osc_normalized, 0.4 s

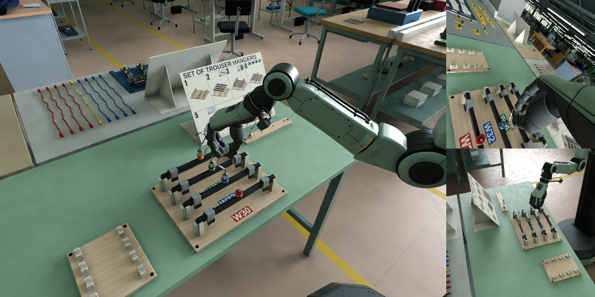R 648 122 208, 0 0 -100, 96 27 0, 14, tips 19 40 149, 27 73 150, 5 73 150, -16 74 145. Base. Camera 321 621 709, 43 -64 -63, -82 -57 2

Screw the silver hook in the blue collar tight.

[-0.019, -0.011, 0.001, -0.006, -0.004, 0.814, 0.76, 0.000, 0.000, 0.000, 0.000, 0.000, 0.000, 0.000, 0.000, 0.000, 0.000, 0.000, 0.000, 0.000, 0.000, 0.000]
